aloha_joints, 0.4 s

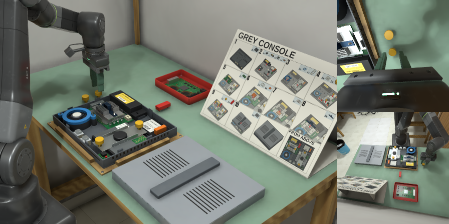R joints -31 32 83 0 65 -137, 517 196 41, 0 0 -100, 21 98 0, 36. Torso joints 300. Base. Camera -286 -892 734, 63 58 -52, 68 -73 0
[-0.535, 0.565, 1.446, 0.006, 1.131, -2.399, 0.32, 0.300, 0.000, 0.000, 0.000]

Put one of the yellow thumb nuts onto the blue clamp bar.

[-0.533, 0.594, 1.472, 0.006, 1.076, -2.400, 0.32, 0.300, 0.000, 0.000, 0.000]
